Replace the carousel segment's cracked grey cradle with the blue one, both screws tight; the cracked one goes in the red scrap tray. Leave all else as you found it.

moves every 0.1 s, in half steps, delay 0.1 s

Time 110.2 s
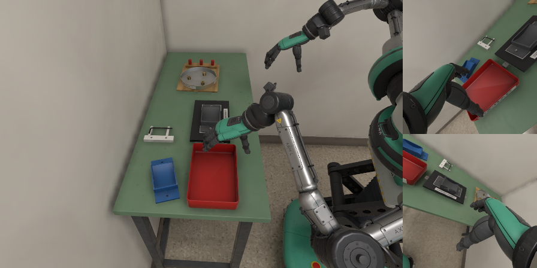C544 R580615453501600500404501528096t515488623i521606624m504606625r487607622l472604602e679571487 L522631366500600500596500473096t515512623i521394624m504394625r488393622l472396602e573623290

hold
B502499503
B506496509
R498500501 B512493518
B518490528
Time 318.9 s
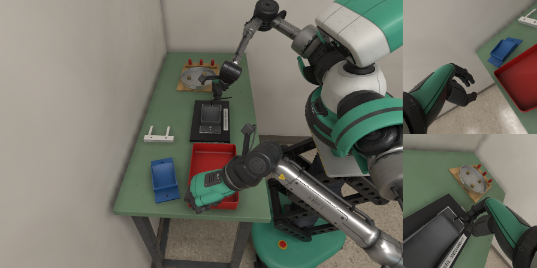C544 R520656461503600503474498597000t516539624i524554625m507553625r490543556l478541551e568585504 L506631322500600500600500493021t515471624i524435625m506436625r490460566l478461560e596603270

hold
hold
hold
R498500505500480500500
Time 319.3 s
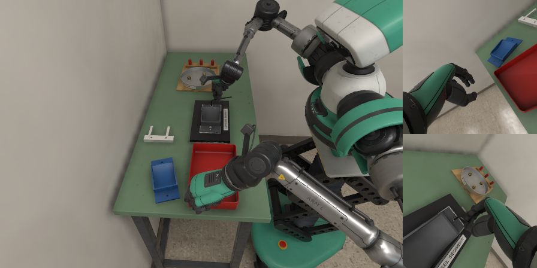C544 R520656461503600503472498596000t516539624i524554625m507553625r490543556l478541551e568585504 L506631322500600500600500493021t515471624i524435625m506436625r490460566l478461560e596603270

R496500511501458502500
R492500515499434503500
R488498517497416504500e579516557
R486500518497408504500e593528559
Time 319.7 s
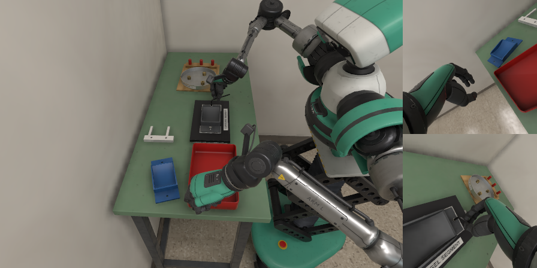C544 R519656463502600503446498584000t515539624i524554625m507553625r490543556l478541551e575586510 L506631322500600500600500493021t515471624i524435625m506436625r490460566l478461560e596603270

R482500513499408503500e599550561
R478498510499408503500
R479498508497408504500
R479498503496408502500
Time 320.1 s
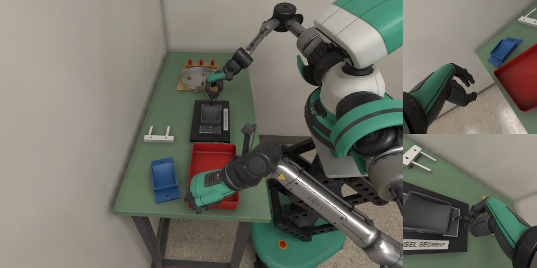C544 R515657466499600502405499531000t515539624i524554625m507553625r490543556l478541551e594594522 L506631322500600500600500493021t515471624i524435625m506436625r490460566l478461560e596603270

R479500502496410500500
R479498497496414500500
R479498493496418500500t500515495i498492497m499493498
R481498489497418499500
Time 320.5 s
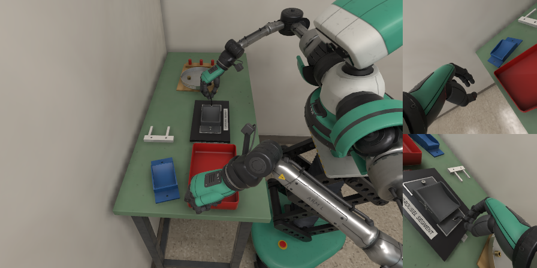C544 R511657466500600499406499465000t516539624i524554625m506553625r490543556l478541551e602599524 L506631322500600500600500493021t515471624i524435625m506436625r490460566l478461560e596603270

R482498486497414499500
R484498481497412499500
R487498477498408501500
R492498475498406501500
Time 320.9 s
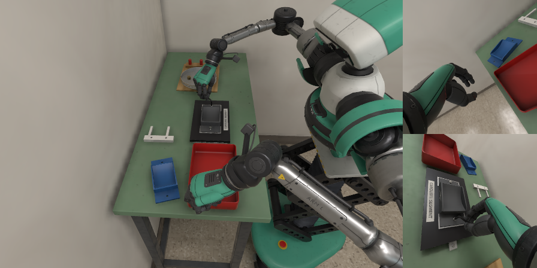C544 R507657463501600498445499416000t515538624i523554625m506553626r490543556l478541551e592598522 L506631322500600500600500493021t515471624i524435625m506436625r490460566l478461560e596603270

R496498473497406499500e416500456
R500498473500406500500e417498449
R505500473500406500500e421500443
R508500476500408500500e428498439
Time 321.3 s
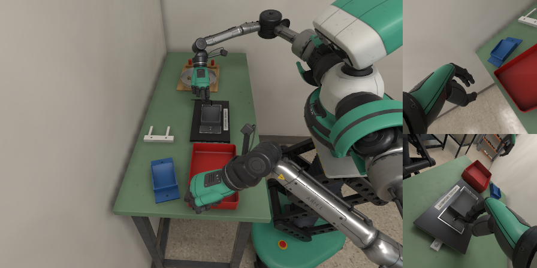C544 R506656458503600499512498401000t515538624i523554625m506553626r490543556l478541551e575598513 L506632322500600500600500493021t515471624i524435625m506436625r490460566l478461560e596604270

R512500479500408500500e434496437
R515500481503408501500
R519500484503408501500e456494446
R519500489502418499500e466486452
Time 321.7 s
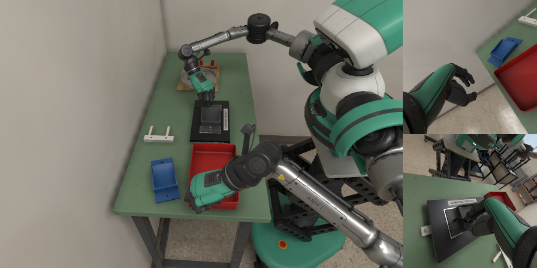C544 R508656453503600500573498431000t515538624i523554625m506553626r490543556l478541551e561597500 L506631322500600500600500493021t515471624i524435625m506436625r490460566l478461560e596603270

R514500493502436499500
R512498497503460501500
R506500499500482500500
R500498500500496500500
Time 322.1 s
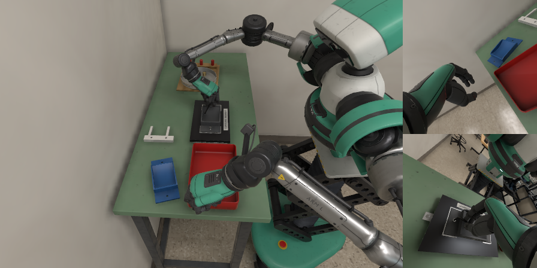C544 R511656451503600502596498473000t515538624i523554625m506553626r490543556l478541551e556596493 L506631322500600500600500493021t515471624i524435625m506436625r490460566l478461560e596603270

R500500500
hold
hold
R501498502
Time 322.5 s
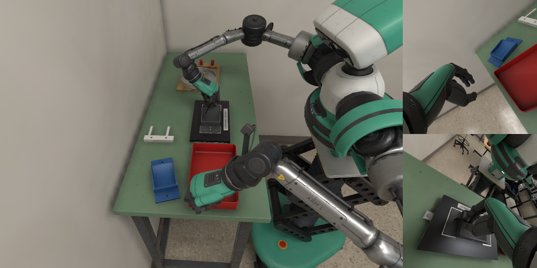C544 R512656451503600502597498475000t515538624i523554625m506553626r490543556l478541551e556596493 L506631322500600500600500493021t515471624i524435625m506436625r490460566l478461560e596603270

R501496502
R500492500
R500490500
R500488500m500493495
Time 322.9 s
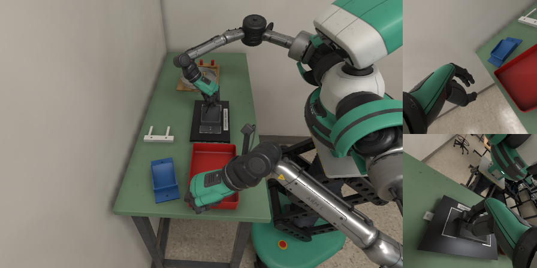C544 R512656451503600502597498475000t515538624i523554625m506553626r490543556l478541551e556596493 L506631322500600500600500493021t515471624i524435625m506436625r490460566l478461560e596603270

R498488501500512500500
R493490503500532500500
R488492508500560500500e520498528
R484494512500590500500e536496547
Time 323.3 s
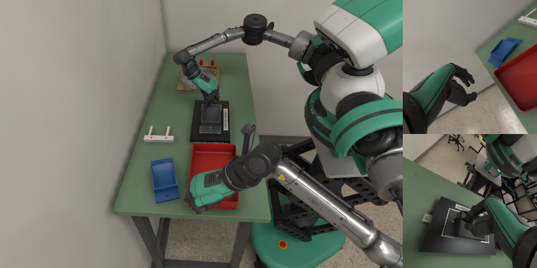C544 R511653452503600502593498464000t515538624i523554625m507553625r490543556l478541551e557595494 L506631321500600500600500493021t515471624i524435625m506436625r490460566l478461560e596603270

R485492519500610500500e556496566
R487492524497616499500e575500577
R493492526498618501500e589502579
R498494528498618501500e601502575
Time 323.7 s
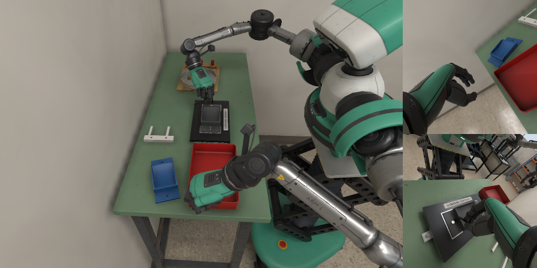C544 R507652455503600500544499410000t515538624i523554625m507553625r490543556l478541551e568594506 L505631322500600500600500493021t515471624i524435625m506436625r490460566l478461560e596603270

R504494527498614501500e605500565
R510496526498610501500e604508554
R515496522498604501500e595510541
R519500517498598501500e581516530
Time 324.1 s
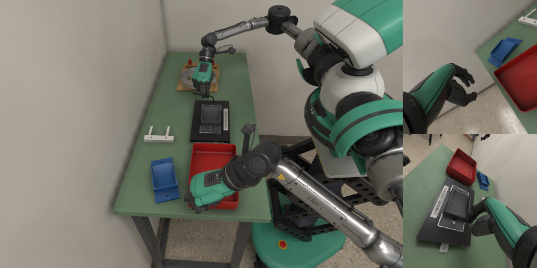C544 R508652461502600498461499408000t515538624i523554625m507553625r490543556l478541551e589595520 L506631322500600500600500493021t515471624i524435625m506436625r490460566l478461560e596603270

R520498515498592501500e565516520
R520500510500588500500e549520514
R523500507500586500500
R524500504500588500500
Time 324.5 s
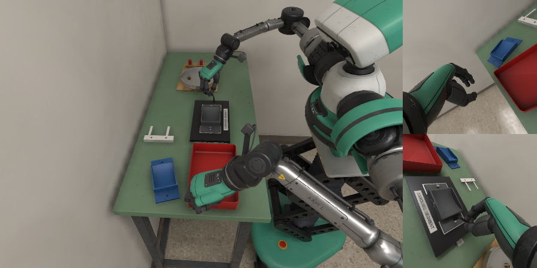C544 R512651464500600497411499454000t515538624i523554625m507553625r490543556l478541551e603599525 L506631322500600500600500493021t515471624i524435625m506436625r490460566l478461560e596603270

R525498501500594500500
R528500498502598499500
R529500491502606499500
R528500484501612497500
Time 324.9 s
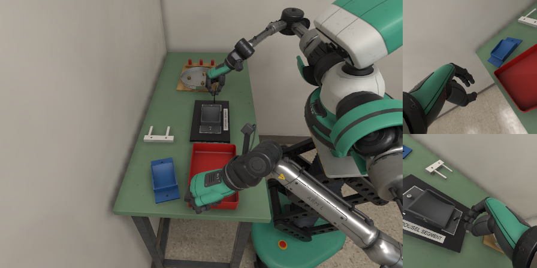C544 R518651464498600497402498521000t515538624i523554625m507553625r490543556l478541551e601598524 L506631322500600500600500493021t515471624i524435625m506436625r490460566l478461560e596603270

R525502479501616497500e374448437
R524502475503616496500e373456421
R517498476503596496500e403460425
R513498480503568496500e437462439
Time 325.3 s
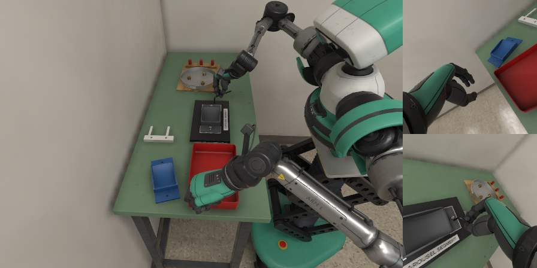C544 R523652461496600499451499587000t515538624i523554625m507553625r490543556l478541551e577589513 L506631322500600500600500493021t515471624i524435625m506436625r490460566l478461560e596603270

R506500490503538496500e466474463
R503498496501514497500e487484482
R504502500
hold
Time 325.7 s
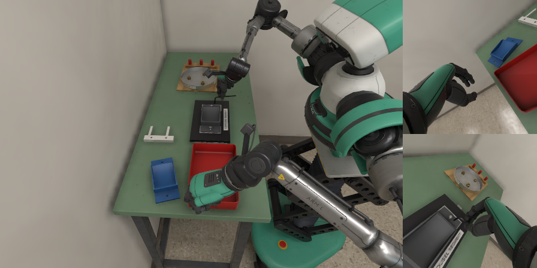C544 R524652458497600502482498598000t515538624i523554625m507553625r490543556l478541551e569583505 L506631322500600500600500493021t515471624i524435625m506436625r490460566l478461560e596603270

hold
hold
hold
R487510506503500496500t502516494i499493497m499492496
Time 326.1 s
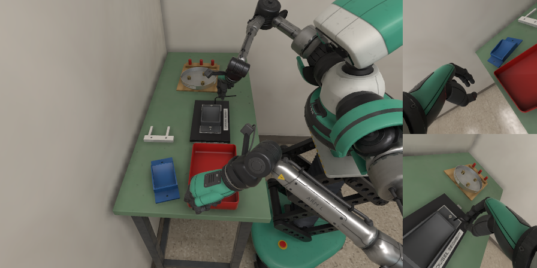C544 R524651458497600502482498598000t515538624i523554625m507553625r490543556l478541551e569583505 L506631322500600500600500493021t515471624i524435625m506436625r490460566l478461560e596603270

R476518510505500496500
R479516508505500496500
R489510505i499494498
hold
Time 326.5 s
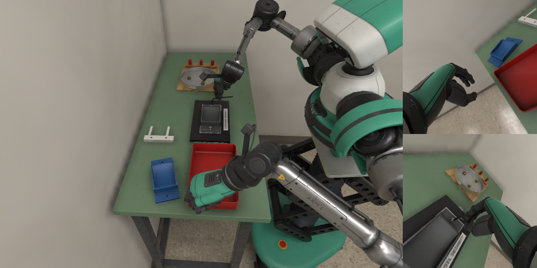C544 R521654460500600504482496598000t515539624i524554625m507553625r490543556l478541551e567584503 L506631322500600500600500493021t515471624i524435625m506436625r490460566l478461560e596603270

R500500500
hold
hold
hold
hold
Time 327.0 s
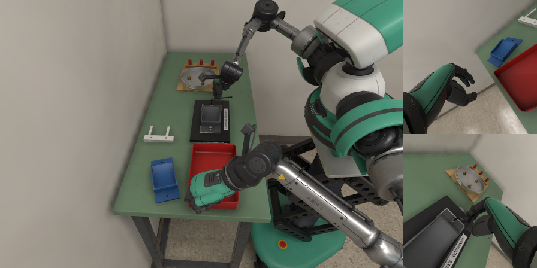C544 R520655460500600504482496598000t515539624i525554625m507553625r490543556l478541551e567585503 L506631322500600500600500493021t515471624i524435625m506436625r490460566l478461560e596603270

hold
R503500501
R503502501
R501502502
R501502502
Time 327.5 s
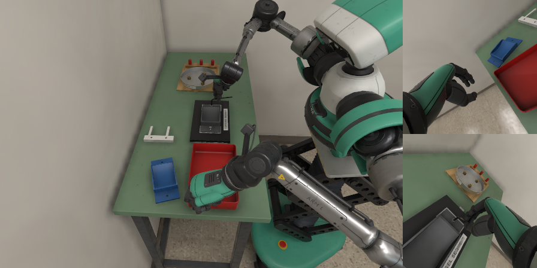C544 R521655460500600504482496598000t515539624i525554625m507553625r490543556l478541551e567585503 L506631322500600500600500493021t515471624i524435625m506436625r490460566l478461560e596603270

R502502499500504500500
R503502496500508500500
R500500500500500500500
R499500503502492499500
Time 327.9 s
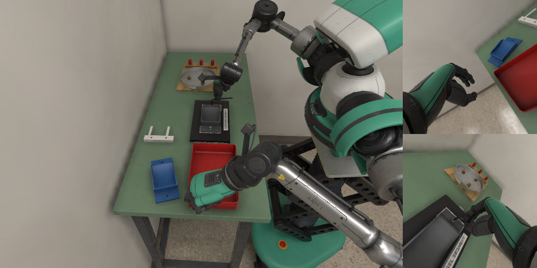C544 R521656460500600504485496599000t515539624i525554625m507553625r490543556l478541551e566585502 L506631322500600500600500493021t515471624i524435625m506436625r490460566l478461560e596603270

R502500499500504500500e497494493
R502502495500518500500e490484485
R499502498500502500500e500478491
R497502504500482500500e511484504
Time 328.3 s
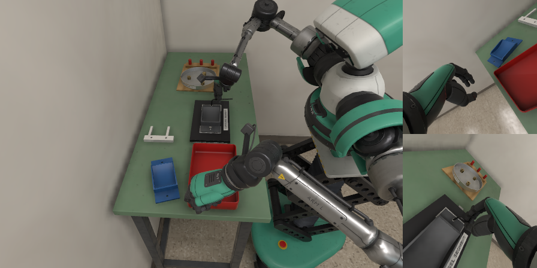C544 R521656460500600505488495599000t515539624i525554625m507554625r490543556l478541551e565584501 L506631322500600500600500493021t515471624i524435625m506436625r490460566l478461560e596603270

R502500504500494500500
R501500497499514498500
R499502498499506498500
R496500502500488500500
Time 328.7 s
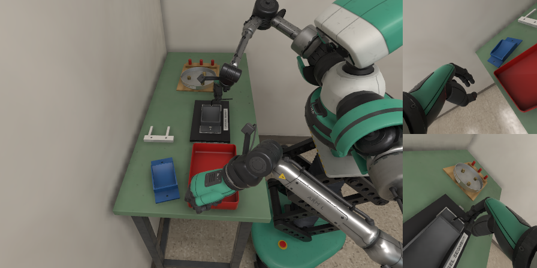C544 R521656460501600504487496599000t515539624i525554625m507554625r490543556l478541551e566582500 L506631322500600500600500493021t515471624i524435625m506436625r490460566l478461560e596603270

R498498505501478502500
R499498507500476500500
R500500504500484500500
hold
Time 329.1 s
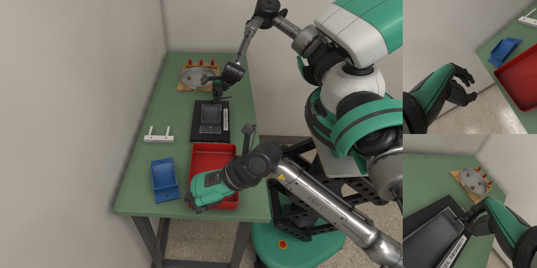C544 R520656461500600504472496596000t515539624i525554625m507553625r490543556l478541551e568582503 L506631322500600500600500493021t515471624i524435625m506436625r490460566l478461560e596603270

hold
hold
hold
R498500505500480500500
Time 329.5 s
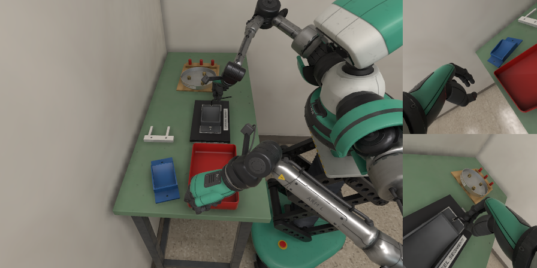C544 R520656461500600505472495596000t515539624i525554625m507553625r490543556l478541551e569582503 L506631322500600500600500493021t515471624i524435625m506436625r490460566l478461560e596603270

R496500511500458500500
R492498515499434503500t503516494i498493497e559506549
R488500517499416503500e584526568
R485500516499408503500e597558573
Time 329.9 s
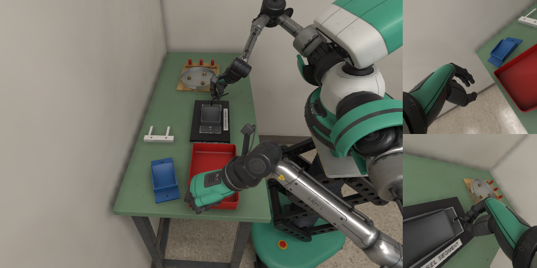C544 R519656463498600504439496579000t516539624i525554625m507553625r490543556l478541551e576583510 L506631322500600500600500493021t515471624i524435625m506436625r490460566l478461560e596603270

R483498515499408503500e603574566
R479498512499408503500e599562548
R478500509499408503500
R478500504498408501500
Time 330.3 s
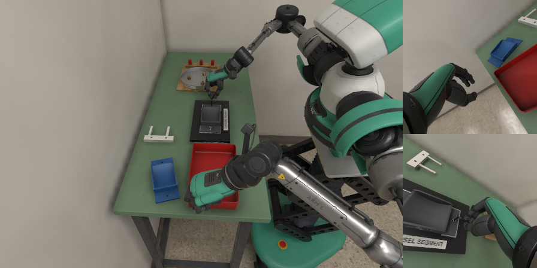C544 R515656466496600501402496522000t516539624i525554625m507553625r490543556l478541551e596595523 L506631322500600500600500493021t515471624i524435625m506436625r490460566l478461560e596603270

R478500500497410499500
R479498494496414502500
R480498492496418502500
R481498489497418499500
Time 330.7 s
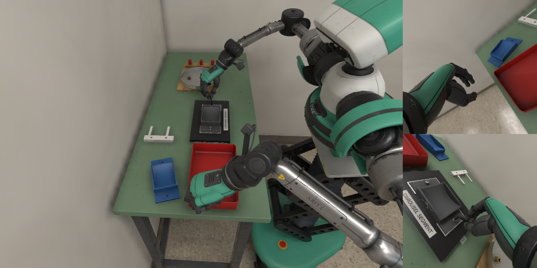C544 R510656465497600497410496458000t516539624i525554625m507553625r490543556l478541551e604600525 L506631322500600500600500493021t515471624i524435625m506436625r490460566l478461560e596603270

R482498486497418499500
R485498483498414501500e437500480
R488498479499410503500
R490498476498406501500
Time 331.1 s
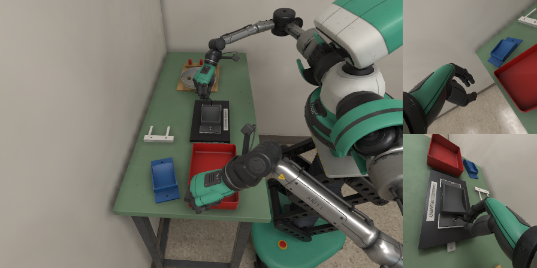C544 R507656462501600496451496413000t516539624i525554625m507553625r490543556l478541551e594598522 L506631322500600500600500493021t515471624i524435625m506436625r490460566l478461560e596603270

R496498473500406500500
R500500473500406500500e412496447
R503500474500406500500
R508500476501408502500
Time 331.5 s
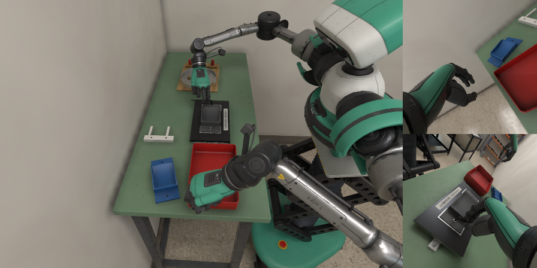C544 R506656457504600496519496402000t516539624i525554625m507553625r490543556l478541551e575599513 L506632322500600500600500493021t515471624i524435625m506436625r490460566l478461560e596603270

R514500478501408502500
R515500481502408499500t501516494m498493497e443496437
R519500484502408499500e450484438
R518500487503416501500e461484448
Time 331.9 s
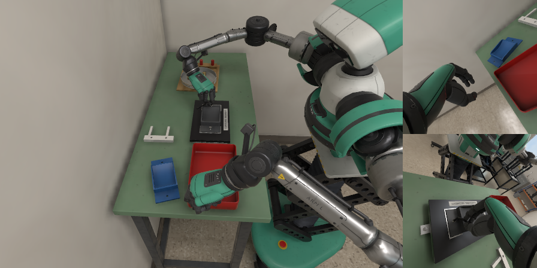C544 R509656453505600498577495437000t516539624i525554625m506554625r490543556l478541551e561599500 L506631322500600500600500493021t515471624i524435625m506436625r490460566l478461560e596603270

R514500493503434501500e475488463
R512498497503456501500
R506498499503480501500
hold
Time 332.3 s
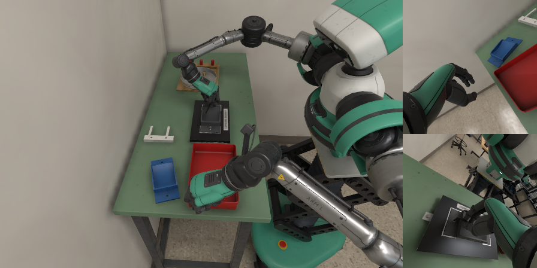C544 R512656451505600501597495475000t516539624i525554625m505554626r490543556l478541551e555597492 L506631322500600500600500493021t515471624i524435625m506436625r490460566l478461560e596603270

R500500500500500500500
hold
hold
R500498500
hold
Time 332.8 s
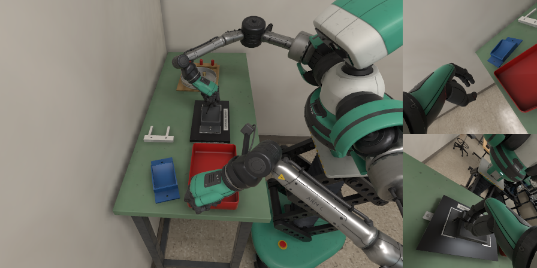C544 R512656451505600501597495476000t515539624i525554625m505554626r490543556l478541551e555597492 L506631322500600500600500493021t515471624i524435625m506436625r490460566l478461560e596603270

R500494500
R500492500
R501490502
R501488502500504500500
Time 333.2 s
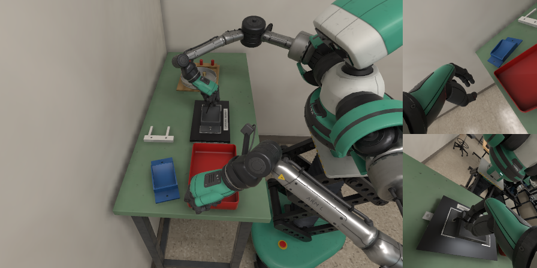C544 R511655451505600501597496475000t515539624i525554625m505554626r490543556l478541551e555596492 L506631322500600500600500493021t515471624i524435625m506436625r490460566l478461560e596603270

R496488502500522500500
R491488504500546500500
R485492510500576500500e528502540
R483494515500602500500e547498560
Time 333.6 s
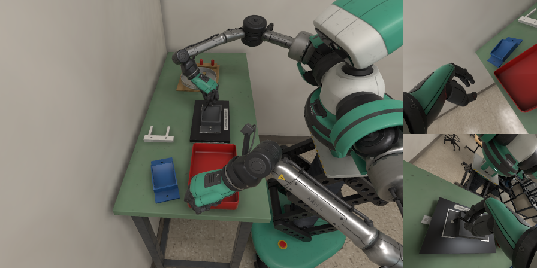C544 R510653452505600501591496459000t515539624i525554625m505554626r490543556l478541551e557596494 L506631321500600500600500493021t515471624i524435625m506436625r490460566l478461560e596603270

R485492523498614501500e568498576
R491492527498616501500e584500582
R496492529498616501500t501515494i497492497e598496579
R502494528498616501500
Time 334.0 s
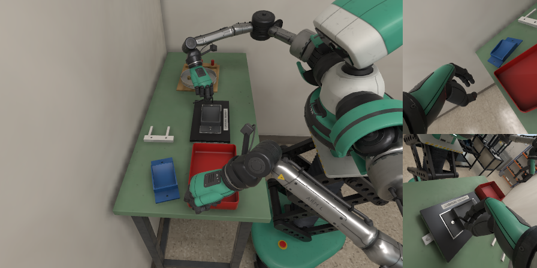C544 R507652456504600498534497406000t515539624i525554625m505554626r490543556l478541551e570596509 L505631322500600500600500493021t515471624i524435625m506436625r490460566l478461560e596603270

R509494527498614501500
R514498524498608501500
R519498520498600501500
R520498515498592501500
